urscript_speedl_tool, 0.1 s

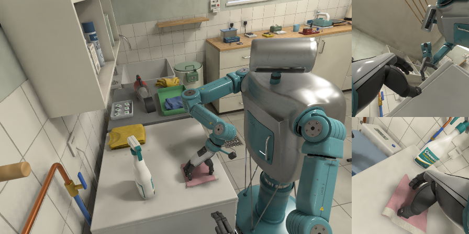R 32 689 620, -1 100 0, -99 -1 -17, 74, tips 14 2 124, 21 91 125, 4 91 125. L 70 704 416, -30 17 94, 3 98 -17, 52, tips 15 -13 124, 21 -80 126, 4 -81 125. Base. Camera 1555, -6 53 84, 99 10 0

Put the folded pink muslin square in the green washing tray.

speedl(in_tool([0.067, 0.003, 0.003, 0.00, 0.00, 0.00]), a=5) # right
rq_move(62) # right
set_thumb([0.012, -0.004, 0.005]) # right
set_index([0.000, 0.000, 0.000]) # right
set_middle([0.000, 0.000, 0.000]) # right
speedl(in_tool([0.000, 0.000, 0.000, 0.00, 0.00, 0.00]), a=5) # left
rq_move(117) # left
set_thumb([0.000, 0.000, 0.000]) # left
set_index([0.000, 0.000, 0.000]) # left
set_middle([0.000, 0.000, 0.000]) # left
set_base([0.000, 0.000, 0.00])
